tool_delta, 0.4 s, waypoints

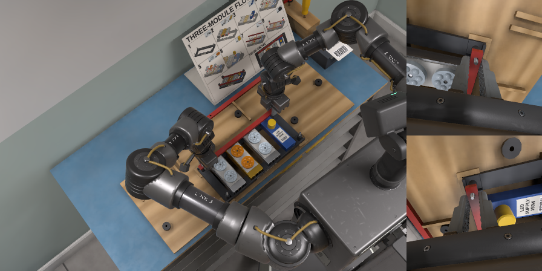R 122 1428 780, 0 100 0, 63 0 -78, 16. L -119 1429 584, -1 100 0, -63 0 77, 16. Base. Camera 1499, -8 90 43, 100 9 0

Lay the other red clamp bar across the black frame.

R500500491500500500514 L499501491500500500509 B500500500
